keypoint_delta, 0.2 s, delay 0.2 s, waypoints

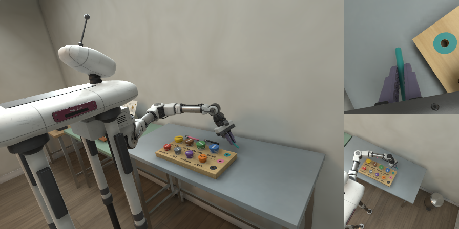R 271 571 1060, 35 90 -26, -88 22 -42, 10. Base. Camera 649, -5 31 95, 99 16 0

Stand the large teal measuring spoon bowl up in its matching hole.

R490484466482513529498511547 B500500500
